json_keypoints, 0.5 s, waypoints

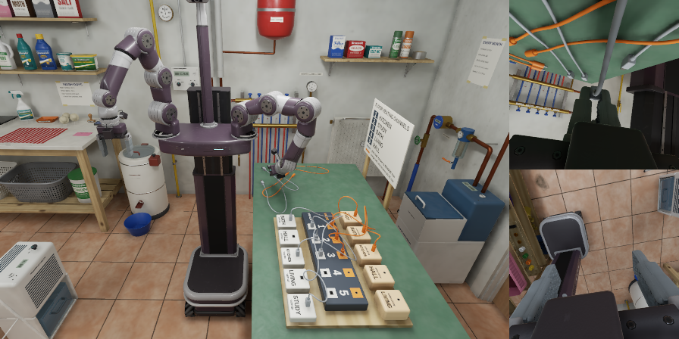R 286 -323 318, 0 0 -100, 0 -100 0, 94. L 24 338 85, -74 -23 -63, 32 -95 -3, 12. Base. Camera 1333 228 823, -88 1 -48, 0 100 1
{"right": {"points": [285.5, -323.1, 438.0, 285.6, -266.5, 317.9, 285.6, -380.5, 318.2]}, "left": {"points": [112.9, 366.5, 159.8, 28.9, 323.4, 84.1, 18.6, 353.5, 85.1]}, "base": [0.0, 0.0, 0.000]}

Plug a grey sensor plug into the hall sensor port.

{"right": {"points": [285.2, -324.0, 438.1, 285.2, -267.1, 318.0, 285.2, -381.1, 318.1]}, "left": {"points": [151.5, 409.1, 364.5, 109.6, 400.1, 252.0, 100.2, 417.5, 255.9]}}
